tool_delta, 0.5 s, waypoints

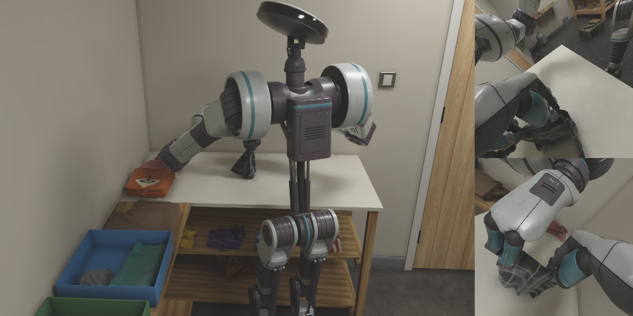R 66 844 2139, -6 100 2, -99 -7 12, 0, tips 20 49 152, 33 63 154, 7 64 154. L 56 846 2026, -6 100 0, -99 -6 12, 0, tips 22 -55 150, 31 -71 154, 6 -65 153. Base. Camera 1815, 0 41 91, 100 0 0

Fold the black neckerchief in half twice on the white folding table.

R496464523491500500500t505529487i495481491m500489494 L496464523490499500500t503478490i499521491m501506497 B500500500
